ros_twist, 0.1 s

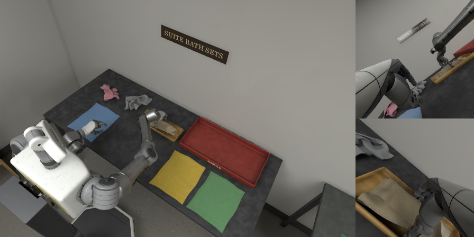R 814 6 39, 1 0 -100, 100 8 1, 73, tips 10 -4 133, 25 85 136, 7 85 136, -12 86 132. L 490 246 132, 66 -11 -74, -73 12 -67, 18, tips 15 -27 134, 16 -75 135, 7 -47 80, -11 -44 71. Base. Camera -98 -641 1433, 56 30 -77, 53 -85 6

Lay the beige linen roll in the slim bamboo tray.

right_twist: {linear: {x: -0.006, y: -0.003, z: 0.077}, angular: {x: 0.00, y: 0.00, z: 0.00}}
right_gripper: {position: 0.075}
right_thumb: {thumb_x: 0.000, thumb_y: 0.000, thumb_z: 0.000}
right_index: {index_x: 0.000, index_y: 0.000, index_z: 0.000}
right_middle: {middle_x: 0.000, middle_y: 0.000, middle_z: 0.000}
right_ring: {ring_x: 0.000, ring_y: 0.000, ring_z: 0.000}
left_twist: {linear: {x: -0.003, y: -0.003, z: 0.000}, angular: {x: 0.00, y: 0.00, z: 0.00}}
left_gripper: {position: 0.018}
left_thumb: {thumb_x: 0.000, thumb_y: 0.000, thumb_z: 0.000}
left_index: {index_x: 0.000, index_y: 0.000, index_z: 0.000}
left_middle: {middle_x: 0.000, middle_y: 0.000, middle_z: 0.000}
left_ring: {ring_x: 0.000, ring_y: 0.000, ring_z: 0.000}
cmd_vel: {linear: {x: 0.000, y: 0.000}, angular: {z: 0.00}}
